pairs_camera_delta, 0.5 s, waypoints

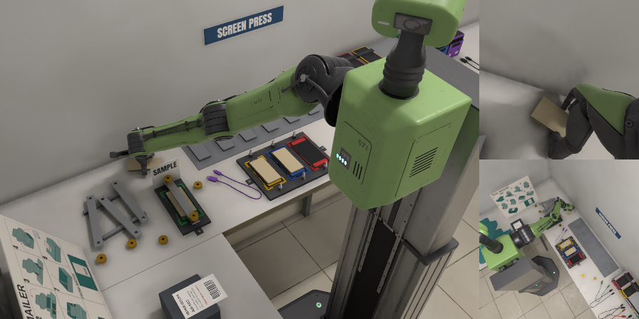R -317 20 1590, 1 70 71, -13 -70 70, 30, tips 15 16 109, 16 78 111, 6 45 63, -11 43 56. Base. Camera 1128, -1 -71 -70

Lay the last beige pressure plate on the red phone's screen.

position x=+0 y=-7 z=-7 rotation rx=+0.3 ry=+1.3 rz=-1.0 grip=-15 thumb thumb_x=+0 thumb_y=+3 thumb_z=-1 index index_x=+1 index_y=-3 index_z=-1 middle middle_x=+0 middle_y=+0 middle_z=-1 ring ring_x=+0 ring_y=+0 ring_z=+0 | base forward=+0 left=+0 turn_left=+0.0
